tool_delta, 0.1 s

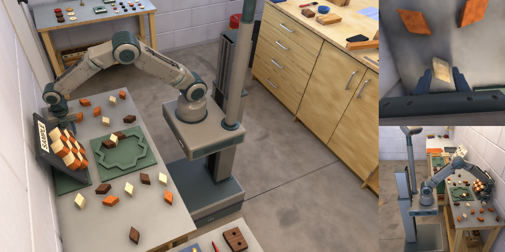R -528 959 903, 0 100 0, 91 0 42, 42. Base. Camera 993, 1 71 70, 100 -2 0

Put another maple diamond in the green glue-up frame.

R500500500500500500480 B500500500
